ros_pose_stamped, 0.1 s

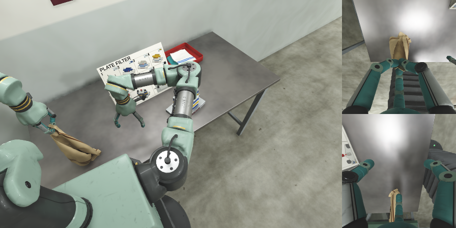R 428 -190 190, 0 0 -100, -87 49 0, 120, tips 0 -68 147, 59 34 147, -59 34 147. L 461 118 313, 0 0 -100, 58 -82 0, 0, tips 0 6 147, 5 -6 146, -10 -5 146. Base. Camera -102 -171 913, 52 -23 -82, -47 -88 -5
right_pose: {position: {x: 0.4276, y: -0.1900, z: 0.1897}, orientation: {x: 0.507, y: -0.862, z: 0.000, w: 0.002}}
right_gripper: {position: 0.1196}
right_thumb: {thumb_x: 0.0000, thumb_y: -0.0678, thumb_z: 0.1470}
right_index: {index_x: 0.0586, index_y: 0.0338, index_z: 0.1466}
right_middle: {middle_x: -0.0589, middle_y: 0.0339, middle_z: 0.1469}
left_pose: {position: {x: 0.4611, y: 0.1181, z: 0.3131}, orientation: {x: 0.953, y: 0.302, z: -0.002, w: 0.000}}
left_gripper: {position: 0.0002}
left_thumb: {thumb_x: 0.0000, thumb_y: 0.0063, thumb_z: 0.1468}
left_index: {index_x: 0.0045, index_y: -0.0056, index_z: 0.1457}
left_middle: {middle_x: -0.0097, middle_y: -0.0047, middle_z: 0.1459}
base: {forward: 0.0000, left: 0.0000, turn_left: 0.000}

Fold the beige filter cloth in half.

right_pose: {position: {x: 0.4270, y: -0.1855, z: 0.1893}, orientation: {x: 0.516, y: -0.856, z: -0.001, w: 0.002}}
right_gripper: {position: 0.1199}
right_thumb: {thumb_x: 0.0000, thumb_y: -0.0680, thumb_z: 0.1470}
right_index: {index_x: 0.0590, index_y: 0.0339, index_z: 0.1465}
right_middle: {middle_x: -0.0593, middle_y: 0.0340, middle_z: 0.1469}
left_pose: {position: {x: 0.4582, y: 0.1469, z: 0.2849}, orientation: {x: 0.953, y: 0.302, z: -0.002, w: -0.001}}
left_gripper: {position: 0.0443}
left_thumb: {thumb_x: 0.0000, thumb_y: -0.0251, thumb_z: 0.1231}
left_index: {index_x: -0.0285, index_y: 0.0168, index_z: 0.1101}
left_middle: {middle_x: 0.0278, middle_y: 0.0157, middle_z: 0.1115}
